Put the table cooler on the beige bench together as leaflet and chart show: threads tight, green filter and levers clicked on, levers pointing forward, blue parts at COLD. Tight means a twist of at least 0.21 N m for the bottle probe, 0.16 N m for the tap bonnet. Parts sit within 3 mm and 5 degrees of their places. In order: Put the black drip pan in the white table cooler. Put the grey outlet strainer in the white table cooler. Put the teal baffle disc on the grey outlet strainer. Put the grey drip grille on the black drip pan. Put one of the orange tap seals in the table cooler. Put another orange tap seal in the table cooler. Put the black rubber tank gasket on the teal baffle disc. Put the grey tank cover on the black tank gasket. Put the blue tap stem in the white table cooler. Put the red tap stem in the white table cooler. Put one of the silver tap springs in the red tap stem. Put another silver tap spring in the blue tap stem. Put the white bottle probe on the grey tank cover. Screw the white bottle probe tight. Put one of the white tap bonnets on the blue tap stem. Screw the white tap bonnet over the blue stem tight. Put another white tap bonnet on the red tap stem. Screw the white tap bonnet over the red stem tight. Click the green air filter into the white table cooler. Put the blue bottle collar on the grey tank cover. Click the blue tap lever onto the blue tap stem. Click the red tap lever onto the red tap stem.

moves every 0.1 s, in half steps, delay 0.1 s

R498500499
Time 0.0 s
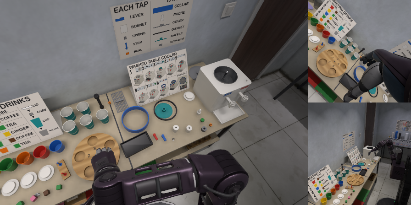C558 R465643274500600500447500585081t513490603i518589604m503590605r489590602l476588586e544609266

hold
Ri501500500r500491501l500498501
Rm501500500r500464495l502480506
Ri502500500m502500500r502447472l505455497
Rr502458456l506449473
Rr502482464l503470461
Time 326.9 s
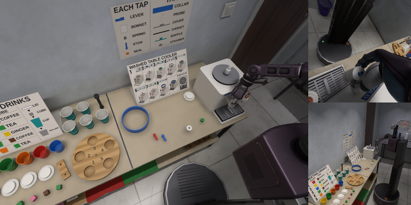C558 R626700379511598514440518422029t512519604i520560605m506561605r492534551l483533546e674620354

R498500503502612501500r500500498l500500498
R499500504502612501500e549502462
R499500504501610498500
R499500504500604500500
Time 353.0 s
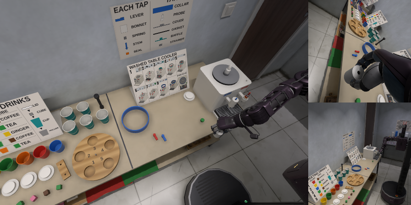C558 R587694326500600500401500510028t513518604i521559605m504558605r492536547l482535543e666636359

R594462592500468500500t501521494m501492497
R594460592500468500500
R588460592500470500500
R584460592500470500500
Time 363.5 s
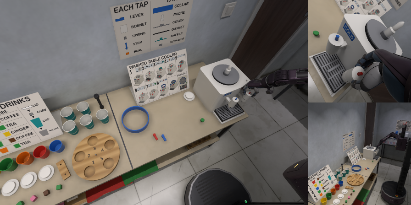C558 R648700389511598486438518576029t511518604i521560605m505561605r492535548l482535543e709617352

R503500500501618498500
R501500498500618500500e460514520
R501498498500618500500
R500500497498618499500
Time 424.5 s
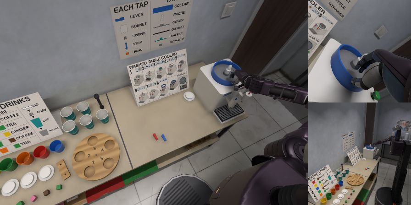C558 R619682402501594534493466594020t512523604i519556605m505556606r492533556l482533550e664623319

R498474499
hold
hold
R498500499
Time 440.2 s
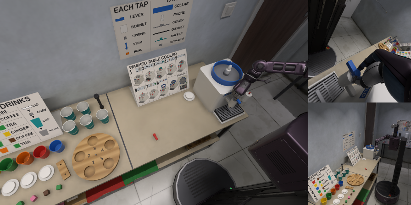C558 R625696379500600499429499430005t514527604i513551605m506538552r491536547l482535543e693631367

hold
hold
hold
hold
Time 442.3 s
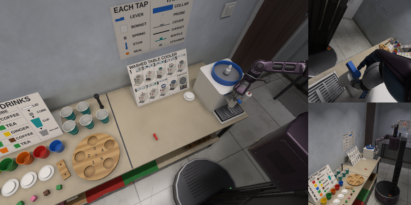C558 R625696379500600498430499428016t513519604i513559605m506537559r491534552l482533546e693630368

Rr500500502l500500501
Rl500500501
R498496499t500498500i500502500r500500501l500500501
R498478499l501500501
R497452498l501500501
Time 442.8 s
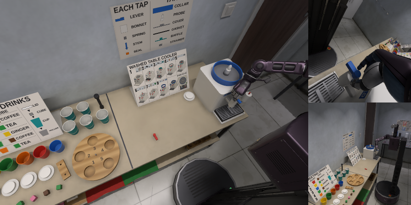C558 R625695379500600498430499428017t513519604i513560605m506537562r492534555l481533548e693630368

R497418498l501500501
R491400496l500500501
R454432488500502500500
R415484480
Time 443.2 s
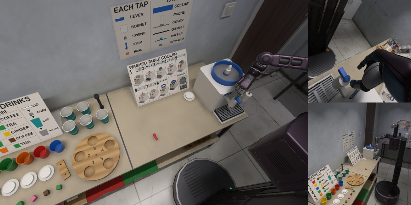C558 R624681379500600499430499428019t513518604i513561605m506537562r492534555l482533549e695625367

R393532476500502500500e425516546
R390560476e417528542
R395574475e412538536
R398580475502502501500e407542530
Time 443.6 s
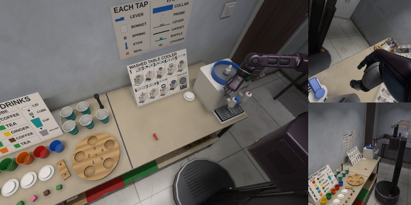C558 R606684375501600499430500429019t513518604i513561605m506537562r492534555l482533550e681628375

R398580475
R398582475
R398580475502502501500
R400582476
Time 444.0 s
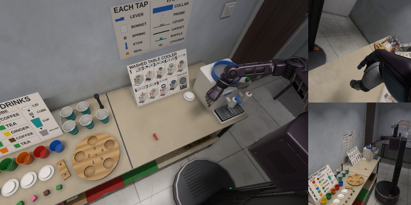C558 R585700370501600499429500429019t513517604i513561605m506537562r492534555l482533550e661637380

R400580476503502502500
R406576478e401548478
R439550484
R475520493
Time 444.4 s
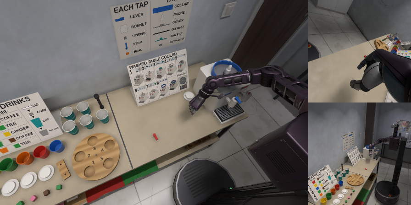C558 R565716366500600499428499430019t513517604i513561605m506537562r492534555l482533550e640649377

hold
R501500498
hold
hold
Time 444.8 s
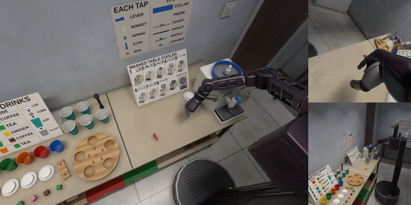C558 R562718365500600500428500430019t513517604i513561605m506537562r492534555l482533550e637650376

hold
hold
R500500497
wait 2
B500502499
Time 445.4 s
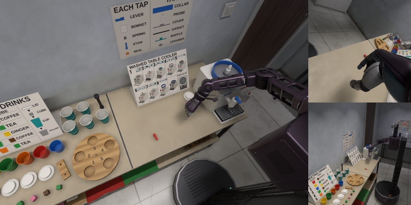C558 R562719365500600500428500430019t513517604i513561605m506537562r492534555l482533550e637650376

B499510496
R497500498 B498520491
B497531486
B496539482
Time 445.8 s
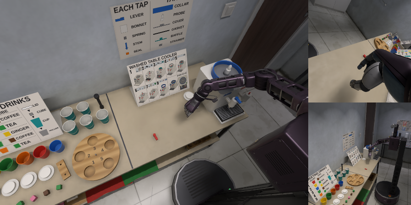C558 R560719364499600500427499431019t513517604i513561605m506537562r492534555l482533550e635650374

B495548479
B494555476
B494560473
B494563472
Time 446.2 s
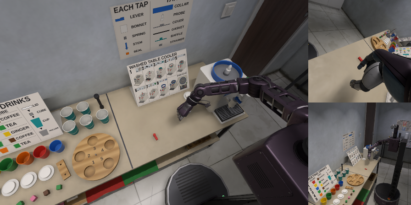C558 R547719357499600500423500436019t513517604i513561605m506537562r492534555l482533550e623650362

B494565471
B494566471
B495564471
B495561473
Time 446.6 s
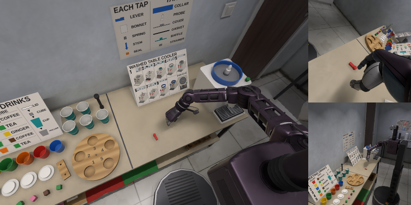C558 R530719349500600500418500443019t513517604i513561605m506537562r492534555l482533550e606650348

B495556475
B495549478
B496542481
B496533485
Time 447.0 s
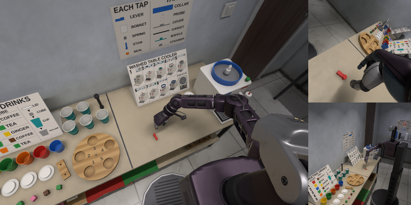C558 R513719344500600500414500450019t513517604i513561605m506537562r492534555l482533550e590650336

B497523490
B499512495
hold
hold
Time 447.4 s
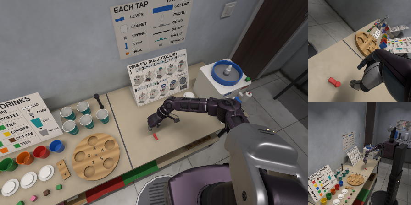C558 R506719342500600500412500453019t513517604i513561605m506537562r492534555l482533550e582650332

hold
hold
hold
hold
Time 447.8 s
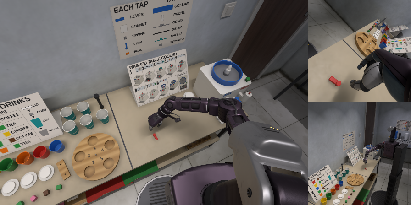C558 R507719342499600500412500453019t513517604i513561605m506537562r492534555l482533550e583650332

hold
hold
R499536502
R500572503500498500500
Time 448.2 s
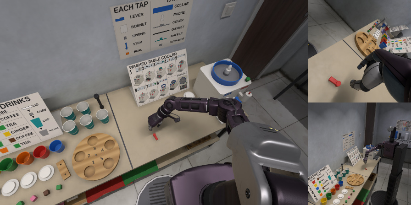C558 R507719342500600500412500453019t513517604i513561605m506537562r492534555l482533550e583650332

R499580502
R498564499
R498536499501500498500
hold
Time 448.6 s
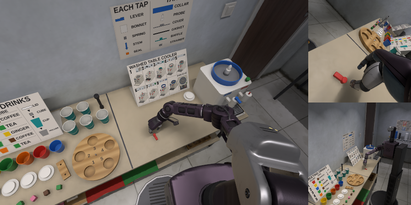C558 R507733343499600499412499452019t513517604i513561605m506537562r492534555l482533550e577659328

hold
R500500497
hold
hold
R496524499
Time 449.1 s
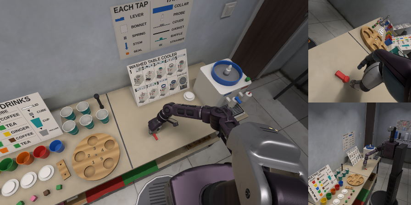C558 R507734343500600500412500452019t513517604i513561605m506537562r492534555l482533550e577660327

R496548499
R496558499
R497552500
R498540499
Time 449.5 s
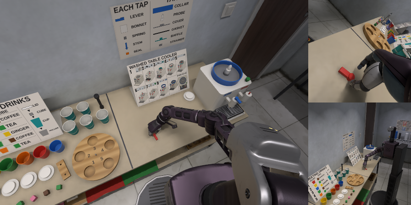C558 R507743343500600500412500452019t513517604i513561605m506537562r492534555l482533550e572665324

R500526497
R500512497
hold
R498500499
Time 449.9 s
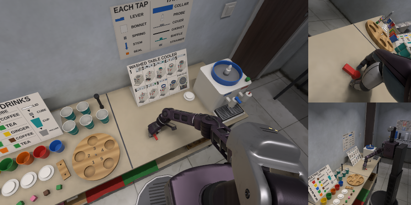C558 R507748343500600500412500452019t513517604i513561605m506537562r492534555l482533550e567668321

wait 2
Rt500504500i500495500
hold
Rt500504500i500495500
Rt500504500i500495500
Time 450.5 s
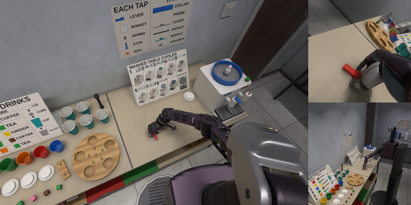C558 R507748343500600500412500452015t513520604i513558605m506537562r492534555l482533550e567668321

Ri500495500
Rt500504500i500495500
Rt500504500i500495500
Rt499500500i500499500
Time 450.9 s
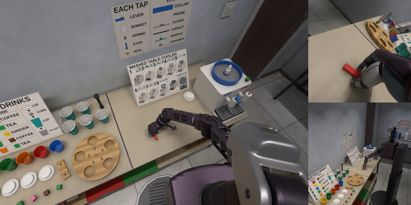C558 R507748343500600500412500452008t513524604i513552606m506537562r492534555l482533550e567668321

Rt500505499i501494498m500500499r500500499
Rt501511497i502488496m500500497r500500498l501500498
Rt502515495i503486494r500500497
Ri502487495m500500497
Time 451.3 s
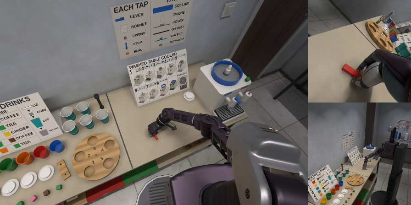C558 R507748343500600500412500452006t513525604i513550605m506537560r492534554l482533548e567668321

Rt501513496i501489496m500500497r500500498l500500498
Rt501507498i500493498r500500498
Rt501506499i501494499m500500497r500500498l500500498
Rr500500498
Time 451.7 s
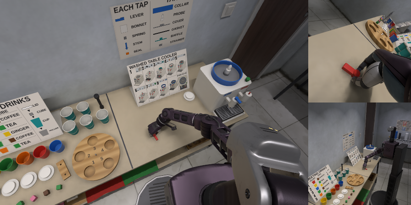C558 R507748343500600500412500452005t513526604i513551605m506537557r492533551l482533546e567668321

Ri501493498m500500498r500501498l500501498
R498498499
R498486499e509488512
R501470498
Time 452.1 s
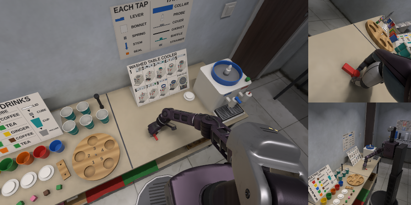C558 R507748343500600500412500452006t513525605i513550605m506537555r492534549l482534544e567668321

R513444503
R529424505500502500500
R556410510500504500500t500508498i501493498r500501499
R575404514t500509497i501492497m500500499e601436522
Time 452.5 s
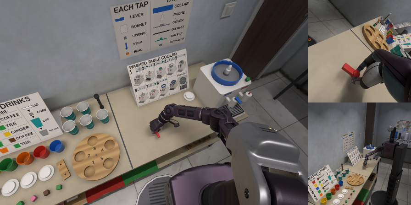C558 R511736344500600501412500453006t513525605i513550605m506537555r492534549l482534544e577661326

R586400516498504499500t501511497i502490497l500501499e603430513
R588400517498506499500t501512496i502489496m500501498r500501499e599432502
R588402517t501513496i502487495e594436492
R588402517499504502500t501514495i502486494e587442486
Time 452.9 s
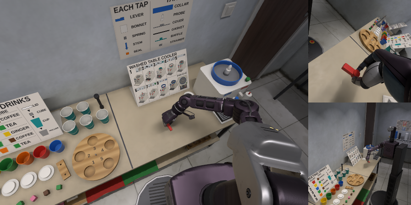C558 R528716347500600501410501456005t513526604i513550605m506538553r492536548l482535543e597648329

R588400517497504500500r500501499e583442478
R589400518498506499500i502486495e576444473
R588400517e569444469
R588402517500504500500e560450468
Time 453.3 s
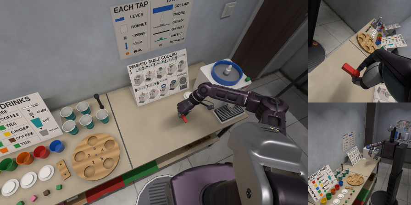C558 R546696351500600501409500459005t513526604i513550605m506538553r492537547l482535543e615636325

R588398520499504502500e554452466
R582406518497504500500e545458467
R553438510498504499500
R520474503
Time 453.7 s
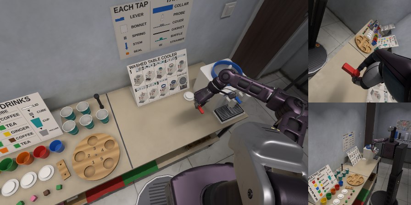C558 R562679354499600500408500461005t513527604i513550605m506538553r492537547l482535543e626626318

hold
Rt502509498i502490497
Rt501505499i501494498
Rm500499501r500499501 B501498500
